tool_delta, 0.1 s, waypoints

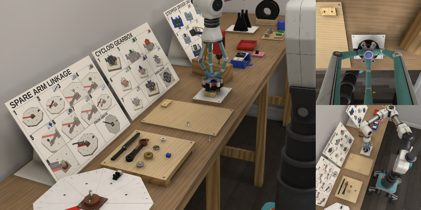R 179 676 1616, 0 100 0, 84 0 54, 27, tips 0 -19 199, 17 10 199, -17 10 200. Camera 770, -3 44 90, 100 6 0

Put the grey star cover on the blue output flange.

R500501506500500501486t500514496i477490491m523488491
